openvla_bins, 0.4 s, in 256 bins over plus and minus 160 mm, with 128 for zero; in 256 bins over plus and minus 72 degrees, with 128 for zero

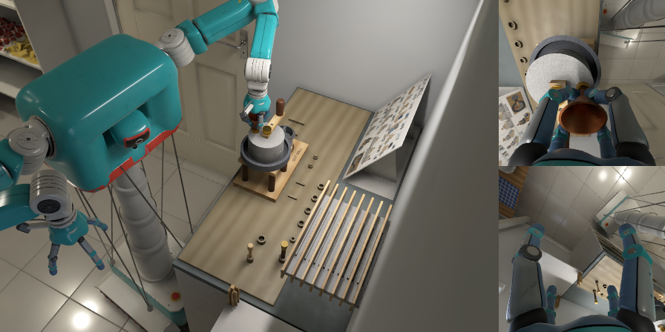R -392 190 1027, -1 65 76, 61 -60 52, 126, tips 0 -73 123, 72 0 123, 0 72 123, -72 0 123. L 23 -140 1445, -1 64 77, -95 23 -20, 11, tips 0 14 122, 12 0 122, 0 -10 122, -13 0 122. Base. Camera 1279, 1 -65 -76

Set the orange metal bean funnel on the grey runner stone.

128 128 128 128 128 128 255 128 128 128 128 128 128 128 128 128 128 128 128 128 132 134 128 128 128 0 128 128 128 128 128 128 128 128 128 128 129 128 128 128 128
